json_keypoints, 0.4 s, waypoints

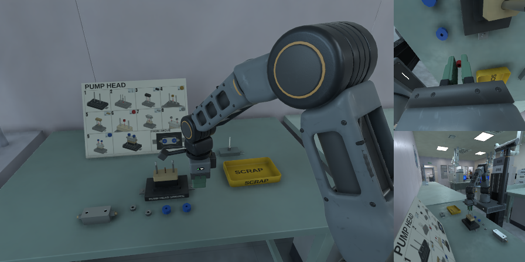R 427 232 81, 0 1 -100, 100 5 0, 11. Base. Camera -86 253 544, 87 -3 -49, -5 -100 -2
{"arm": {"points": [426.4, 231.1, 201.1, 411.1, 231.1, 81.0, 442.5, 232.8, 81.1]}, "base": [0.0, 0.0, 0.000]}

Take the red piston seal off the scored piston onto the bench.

{"arm": {"points": [419.7, 218.4, 136.3, 409.9, 218.2, 16.3, 429.9, 219.3, 16.4]}, "base": [0.8, 0.0, 0.000]}
